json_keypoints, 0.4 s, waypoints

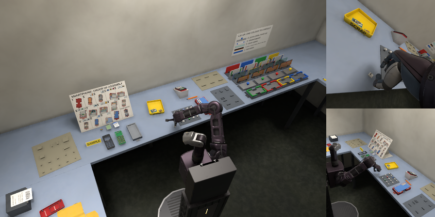R 498 -37 866, 0 0 -100, 93 -36 0, 11, tips 14 23 91, 14 55 92, 6 37 62, -8 34 55, -18 33 50. Base. Camera -626 445 2276, 66 -22 -72, -31 -95 1
{"arm": {"points": [497.9, -36.9, 986.2, 484.0, -31.6, 866.1, 512.5, -42.7, 866.2], "thumb": [14.1, 22.7, 90.6], "index": [14.5, 55.3, 91.6], "middle": [5.7, 36.5, 62.2], "ring": [-8.3, 33.8, 55.5], "little": [-17.7, 32.8, 50.1]}, "base": [0.0, 0.0, 0.000]}

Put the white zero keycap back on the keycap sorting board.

{"arm": {"points": [496.9, -37.0, 967.1, 483.3, -29.4, 847.1, 510.9, -44.6, 847.1], "thumb": [14.1, 23.2, 90.0], "index": [14.5, 56.5, 91.9], "middle": [5.7, 36.6, 62.3], "ring": [-8.3, 33.8, 55.1], "little": [-17.9, 32.8, 50.6]}}
